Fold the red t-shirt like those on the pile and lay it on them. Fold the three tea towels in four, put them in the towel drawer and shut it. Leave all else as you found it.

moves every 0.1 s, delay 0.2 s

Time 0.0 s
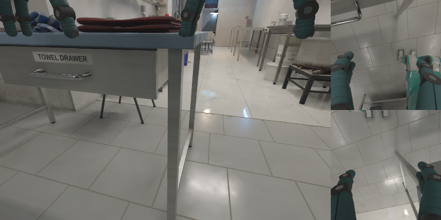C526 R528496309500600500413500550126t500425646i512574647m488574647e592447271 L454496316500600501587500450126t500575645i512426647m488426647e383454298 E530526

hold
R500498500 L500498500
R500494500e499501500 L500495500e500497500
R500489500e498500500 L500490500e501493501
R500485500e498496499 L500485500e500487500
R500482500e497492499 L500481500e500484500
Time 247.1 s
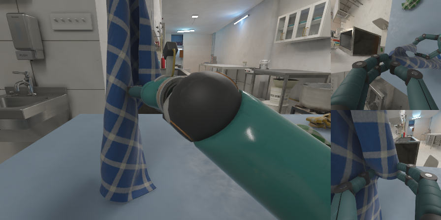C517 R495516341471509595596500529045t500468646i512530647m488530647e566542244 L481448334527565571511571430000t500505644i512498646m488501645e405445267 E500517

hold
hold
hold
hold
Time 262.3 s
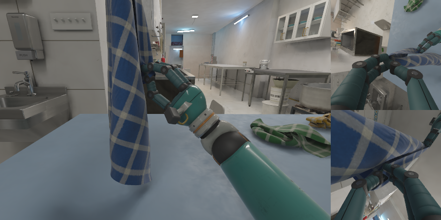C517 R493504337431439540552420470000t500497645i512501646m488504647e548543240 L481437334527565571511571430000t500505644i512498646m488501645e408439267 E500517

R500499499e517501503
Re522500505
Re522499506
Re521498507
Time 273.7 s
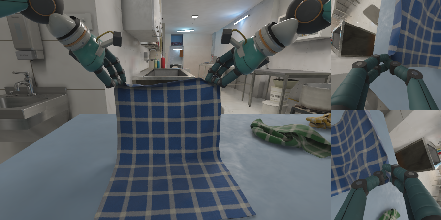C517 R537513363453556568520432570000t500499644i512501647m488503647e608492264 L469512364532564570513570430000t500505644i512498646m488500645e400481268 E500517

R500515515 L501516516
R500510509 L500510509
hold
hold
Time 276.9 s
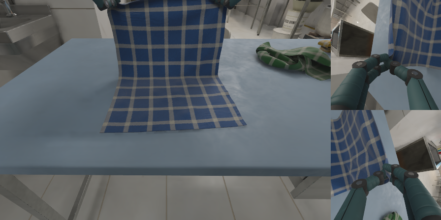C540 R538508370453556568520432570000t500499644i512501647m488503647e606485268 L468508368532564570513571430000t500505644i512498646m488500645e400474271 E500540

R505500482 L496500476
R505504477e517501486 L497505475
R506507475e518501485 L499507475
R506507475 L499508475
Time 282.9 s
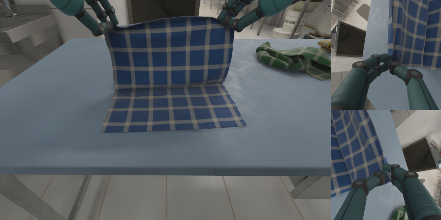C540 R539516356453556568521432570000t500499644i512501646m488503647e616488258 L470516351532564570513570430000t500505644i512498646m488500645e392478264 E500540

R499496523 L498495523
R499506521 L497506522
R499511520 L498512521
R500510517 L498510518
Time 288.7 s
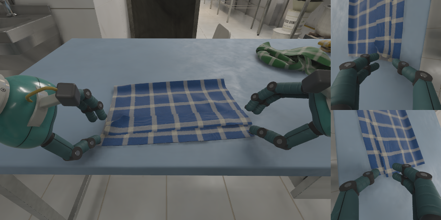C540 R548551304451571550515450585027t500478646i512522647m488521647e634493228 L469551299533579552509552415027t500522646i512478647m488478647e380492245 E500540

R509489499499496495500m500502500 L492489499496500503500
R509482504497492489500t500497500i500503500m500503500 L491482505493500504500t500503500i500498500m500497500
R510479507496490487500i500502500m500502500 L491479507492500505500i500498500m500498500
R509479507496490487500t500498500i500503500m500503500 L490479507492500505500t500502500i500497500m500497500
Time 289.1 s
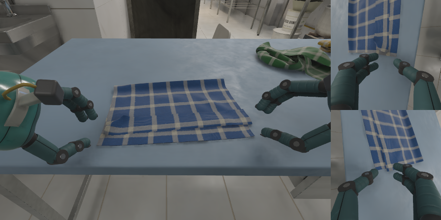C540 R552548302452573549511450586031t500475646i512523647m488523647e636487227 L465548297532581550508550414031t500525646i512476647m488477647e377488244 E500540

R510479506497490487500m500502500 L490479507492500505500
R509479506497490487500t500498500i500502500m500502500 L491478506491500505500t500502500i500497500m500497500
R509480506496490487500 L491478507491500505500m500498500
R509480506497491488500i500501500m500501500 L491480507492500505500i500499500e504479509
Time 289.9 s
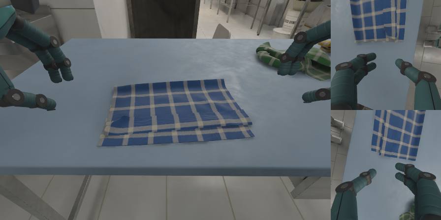C540 R560531306471591530470462587039t500471646i512528647m488528647e634469240 L458531302520593530503530405040t500529646i512472647m488472647e379469252 E500540

hold
hold
R500499500 L500499500
L500499499
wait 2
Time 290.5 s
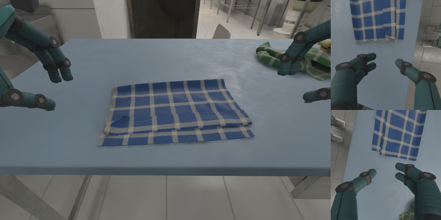C540 R560531306471591529470462587039t500471646i512528647m488528647e634470241 L457530302520593530503530405040t500529646i512472647m488472647e379469252 E500540

hold
R492505510497503499500t500503499i500498499m500498499 L507505505495499502500t500502500i500498500m500499500
R484511521493506499500t500509498i500494499m500494499 L514509509491499504500t500504500i500497500m500497500
R481514526491507499500t500505500i500495500m500495500 L517511512490499505500i500497500
R482513525492507499500t500504500i500496500m500496500 L516510512490498504500t500503500i500497500m500497500
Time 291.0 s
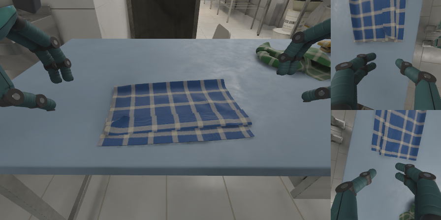C540 R559531308472592529471464589038t500472646i512527647m488527647e632471244 L459531302519594527503527404040t500529646i512472647m488472647e381470254 E500540

R482512524492508499500t500503501i500496501m500496501 L516510510491498504500t500502500i500497500m500497500
R482512524492508499500t500504500i500496500m500496500 L516510510491498505500t500503500i500496500m500496500
R482513525492507499500t500504500i500495500m500495500 L516511511490498505500i500497500
R483514524492507499500t500505500i500495500m500495500 L516510511490498504500t500503500i500497500m500497500
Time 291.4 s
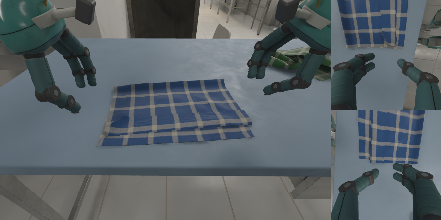C540 R550538320476595518483478596025t500479645i512521647m488521647e617479261 L467537307511599511504511401048t500533646i512468647m488468647e396475268 E500540

R482513524492507499500t500505500i500495500m500495500 L516511510491498504500t500503500m500497500
R482513524492507499500t500505500i500495500m500495500 L516510510491498504500t500504500i500497500m500497500
R483513524492507499500t500505500i500495500m500495500 L516511511490498504500i500497500m500497500
R484513524493507499500t500505500i500495500m500495500 L516511510491499504500
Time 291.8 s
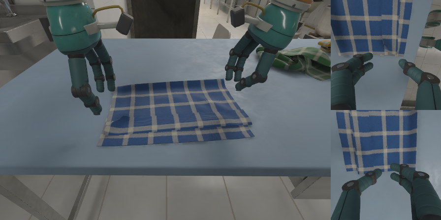C540 R543543329478597509492489599015t500484645i512516647m488516647e605482269 L473541311505600498507497400054t500536646i512465647m488465647e406477274 E500540

R490512515496504499500t500505500i500495500m500495500 L510511504495499503500
R497512504t500505500i500495500m500495500 L503511500
R501511500t500505500i500495500m500495500 L500511497
R500511499t500501499i500498499m500498499e500502500 L501512497
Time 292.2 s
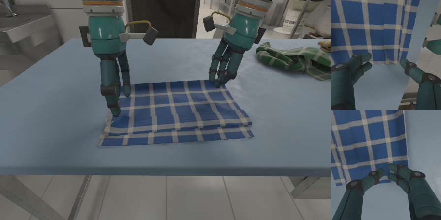C540 R536549338480598500500500600003t500490645i512511647m488511647e590485276 L479546314500599485509485402059t500539646i512462647m488462647e419479278 E500540

R500511500t500508496i500493497m500493497 L501512497
R501511501t500515492i500487494m500487494 L501512496
R500507500t500522487i500482491m500482491 L501506493
L501502490
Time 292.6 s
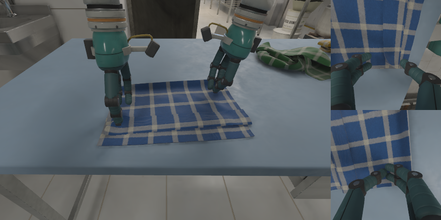C540 R536553338480598500500500600000t500495644i512506646m488506646e589486276 L479551313500599485510485402059t500539646i512462647m488462647e420482278 E500540

L500500489
L501500488e494498499
L501500488e495497499
L501500488
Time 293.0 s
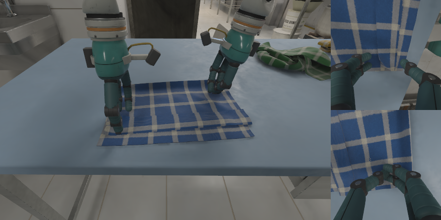C540 R536555338480598501500499600000t500499643i512502645m488502645e588487276 L479552309500599486510486401060t500539646i512462647m488462647e418484277 E500540

L501500488
L501500488
L501500488
L501500488
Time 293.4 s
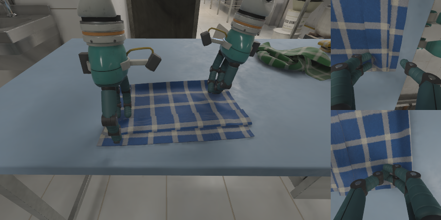C540 R537555338480598501500499600000t500499642i512502645m488502645e588487276 L480553304500599486510486401060t500539646i512462647m488462647e416483276 E500540

L501500488
L501499488
L501499488
L501499488
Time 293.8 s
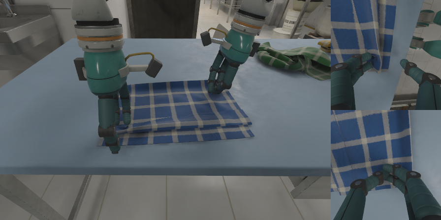C540 R536555338480598501500499600000t500499642i512502645m488502645e588487276 L480552298500599486510486401060t500539646i512462647m488462647e414484275 E500540

L502500488
L502500488
L501499488
L501499488
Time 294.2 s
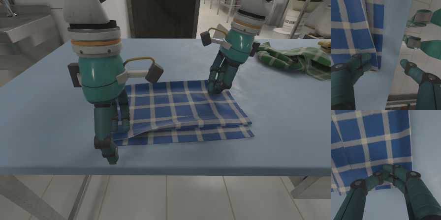C540 R536555338480598501500499600000t500499642i512502645m488502645e589487276 L481552292500599486510486401060t500539646i512462647m488462647e412484274 E500540

L502499488
L501499488
L501499488
L501498489
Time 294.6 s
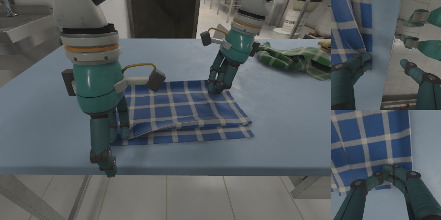C540 R536555338480598501500499600000t500499642i512502645m488502645e589487276 L482552288500599486510486401060t500539646i512462647m488462647e411485274 E500540

L501489494
L501478500
L501473503
L500475503
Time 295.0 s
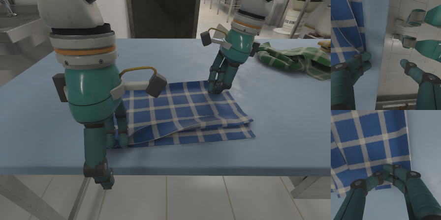C540 R536555338480598501500499600000t500499642i512502645m488502645e589487276 L482548283500599486510486401060t500539646i512462647m488462647e410483274 E500540

L499485501
L500494501
hold
hold
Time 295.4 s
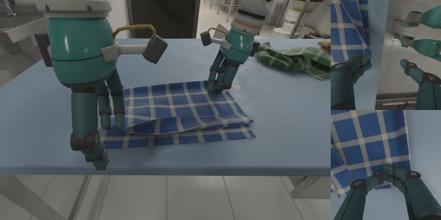C540 R536555338480598501500499600000t500499642i512502645m488502645e588487276 L482540284500599486510486401060t500539646i512462647m488462647e410479275 E500540

hold
hold
hold
R501497499 L505503509504499496500t500497500i500503500m500503500e498499500
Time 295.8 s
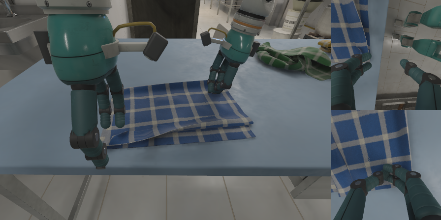C540 R536555338480598501500499600000t500499642i512502645m488502645e588487276 L482540284500599486510486402060t500539646i512462647m488462647e410479275 E500540

R501493497t500511493i500490495m500491495 L509505519507498492500t500494499i500504499m500504499
R501491496t500498500i500501500m500501500 L510506522508498491500t500497500i500503500m500503500
R501491497t500491503i500507502m500507502 L511506522509498491500t500495500i500505500m500505500
R501492496t500487503i500511502m500511502 L512506522510498491500t500495500m500505500
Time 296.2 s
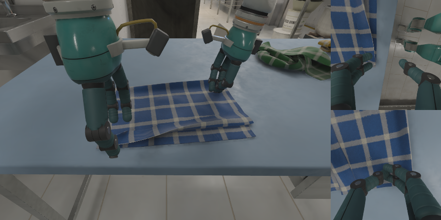C540 R537553337480598501500499600000t500498643i512503645m488503645e590486276 L485541290507599492511491401053t500535645i512465646m488465646e409479275 E500540

R502493495t500492502i500507501m500507501 L511506522509497492500t500495500i500505500m500505500
R503496490500498500500t500491500i500509500m500509500 L511508521505498495500t500495500i500505500m500505500
R505500483501495500500t500496500i500504500m500504500 L512510519t500495500i500505500m500505500
R506501481501494500500t500492500i500508500m500508500 L512511519i500505500m500505500
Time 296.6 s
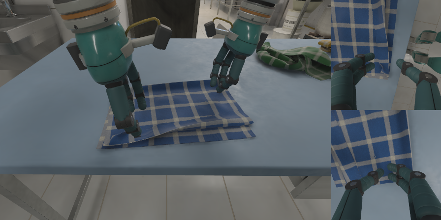C540 R537550335480598501500499600007t500487645i512512647m488512646e593485275 L490544300519598505514503401043t500530646i512470646m488470647e408482273 E500540

R506501481501494500500t500496500i500504500m500504500 L511511519t500494498i500504499m500504499
R505502480501494500500t500493500i500507500m500507500 L511511519t500486496i500510498m500510498
R505502481501494500500 L510511517t500498500i500501500m500501500
R504501489 L506506510t500493499i500506499m500507499
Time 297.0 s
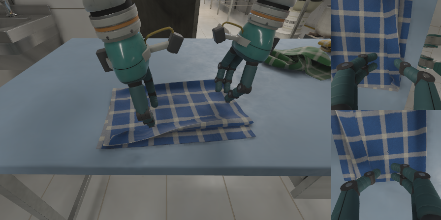C540 R540550327480598501491497600021t500480645i512519646m488519646e600485271 L495548308520598506514503401031t500524645i512475646m488475646e414485275 E500540

L502502503t500506502i500498501m500498501
hold
R499500500
hold
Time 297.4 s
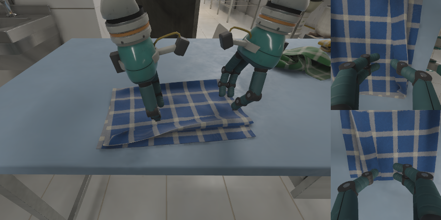C540 R541551323480598501487497599030t500476645i512523647m488523646e604486269 L497551312520598506514503401026t500522645i512478646m488479646e419487276 E500540

hold
R500504500 L500504500
R500509500 L500509499
R500511500 L500511499
R500509500 L500509500
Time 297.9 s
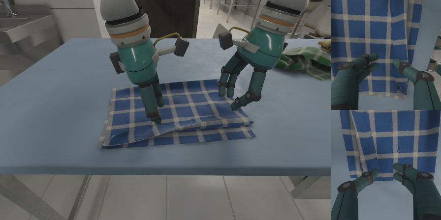C540 R541552323480598501487497599030t500476645i512523647m488523646e604487268 L497552312520598506514503401029t500524645i512477646m488477646e419488276 E500540

R500506500 L500505500
Rt500497500i500503500m500503500 L500502499t500503500i500497500m500497500
R500502498m500504500 L500502498t500504500m500496500
R500502497t500495500i500504500m500506500 L501502497t500506500i500495500m500494500
